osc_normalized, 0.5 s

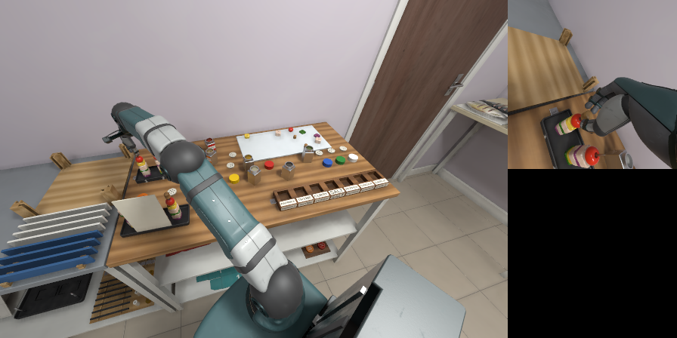R 816 71 1012, 0 0 -100, 100 7 0, 22, tips 15 29 124, 24 65 126, 6 65 125. Base. Head -42 44. Camera 1 118 1521, 54 -48 -69, -67 -74 0

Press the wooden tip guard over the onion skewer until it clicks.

[0.010, -0.002, 0.112, 0.000, 0.000, 0.000, 0.89, 0.000, 0.050, 0.000, 0.001, -0.069, -0.005, 0.000, -0.049, 0.001, 0.000, 0.000, 0.000, 0.000, 0.000]
